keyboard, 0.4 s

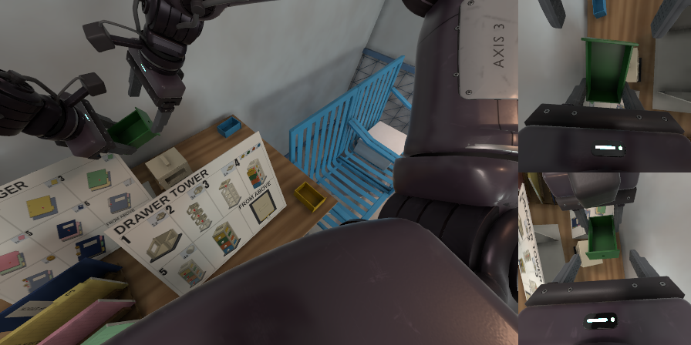R -244 269 347, -59 81 -1, -56 -39 73, 88. L -318 328 318, 7 85 52, 56 40 -73, 57. Base. Camera 651, 0 83 56, 100 0 0

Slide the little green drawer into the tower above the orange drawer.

R> a14 f32 w1 L> x9
